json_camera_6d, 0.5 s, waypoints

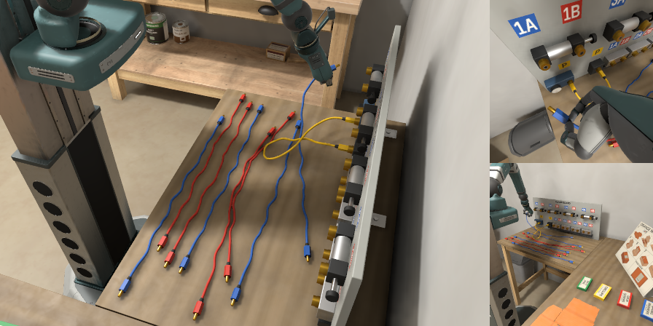R 229 -257 1248, 23 3 97, 34 93 -11, 0, tips 18 35 106, 19 52 109, 7 45 62. Base. Camera 874, 0 -71 -71
{"arm": {"position": [0.229, -0.257, 1.248], "rotation": [0.910, -0.357, -0.209, 0.341, 0.933, -0.112], "gripper": 0.000, "thumb": [0.018, 0.035, 0.106], "index": [0.019, 0.052, 0.109], "middle": [0.007, 0.045, 0.062]}, "base": [0.000, 0.000, 0.000]}

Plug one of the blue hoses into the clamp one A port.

{"arm": {"position": [0.235, -0.271, 1.237], "rotation": [0.935, -0.042, -0.351, 0.028, 0.999, -0.045], "gripper": 0.000, "thumb": [0.020, 0.048, 0.099], "index": [0.022, 0.039, 0.100], "middle": [0.007, 0.045, 0.062]}, "base": [0.000, 0.000, 0.000]}
